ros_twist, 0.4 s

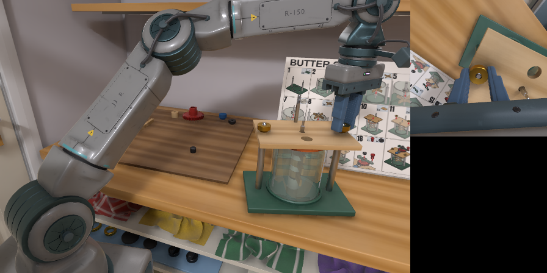R 308 -512 179, -1 0 -100, -62 79 1, 25. Base. Camera -259 -333 390, 89 17 -42, 19 -98 0

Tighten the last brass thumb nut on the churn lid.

twist: {linear: {x: 0.001, y: -0.001, z: 0.001}, angular: {x: -0.01, y: -0.01, z: -2.11}}
gripper: {position: 0.015}
cmd_vel: {linear: {x: 0.000, y: 0.000}, angular: {z: 0.000}}
